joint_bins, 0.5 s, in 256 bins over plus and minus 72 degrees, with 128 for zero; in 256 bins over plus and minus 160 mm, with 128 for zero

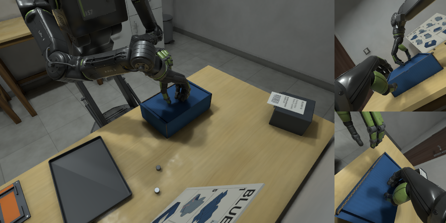R joints 58 11 -44 66 67 -80 -55, 571 -22 870, 13 -6 -99, 3 100 -5, 25, tips 15 26 124, 21 66 125, 4 67 125, -13 68 121, -27 70 109. L joints 0 22 -50 126 124 54 -116, 428 51 883, 75 -8 -66, -66 7 -75, 37, tips 15 -21 124, 21 -73 125, 4 -73 125, -13 -73 122, -28 -75 109. Torso joints 402. Base. Camera 965 -391 1327, -55 47 -70, 68 73 -5

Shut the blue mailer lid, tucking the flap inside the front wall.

130 130 129 129 130 125 128 72 128 128 128 128 128 128 128 128 128 128 128 128 128 128 128 133 139 138 137 143 132 125 97 128 128 128 128 128 128 128 128 128 128 128 128 128 128 128 128 128 128 128
